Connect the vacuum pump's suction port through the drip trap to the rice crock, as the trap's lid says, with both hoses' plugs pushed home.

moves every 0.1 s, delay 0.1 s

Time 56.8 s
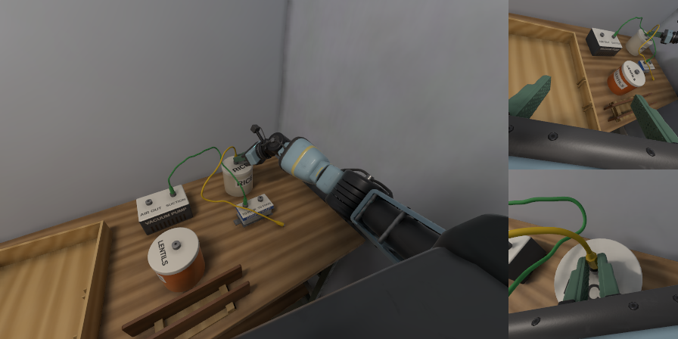C539 R484622420426553541549500587013e557584329 L377587258518551584595470498110e401606162 E480539

R506532496495499493500
R506531496495499493500
R500502502500500501500 L500500503500500500500
hold
hold
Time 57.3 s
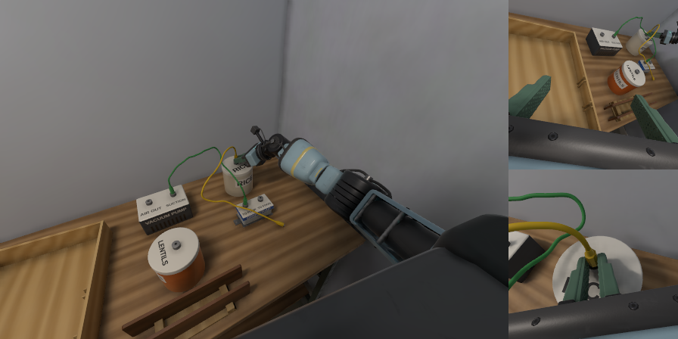C539 R484622419425552541549501587013e559585328 L377588257518552584595470498110e402606161 E480539

hold
hold
hold
R500500502
R500498502 L500502501
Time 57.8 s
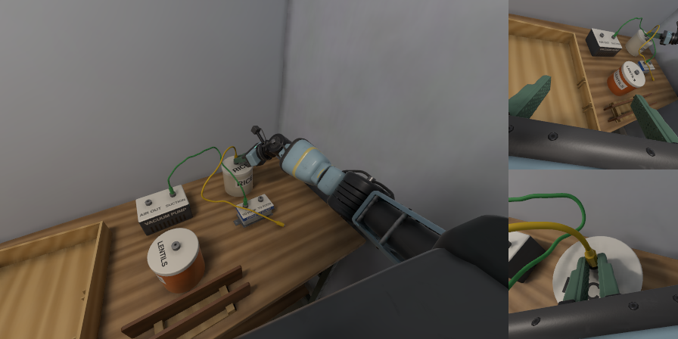C539 R484623419426553541549501587013e558584328 L377587257518551584595470498110e402606161 E480539

hold
hold
hold
R500500500500500500500
hold
hold
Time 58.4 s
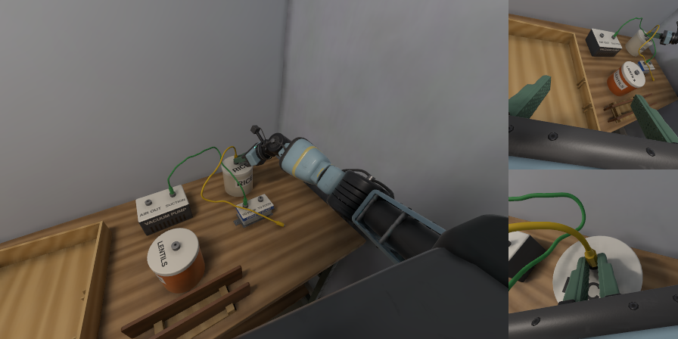C539 R484623419426554540548501588013e558584328 L377587257518551584595470498110e402606160 E480539

hold
R500500500500500500500
hold
L500500500
hold
R500500500500500500517
hold
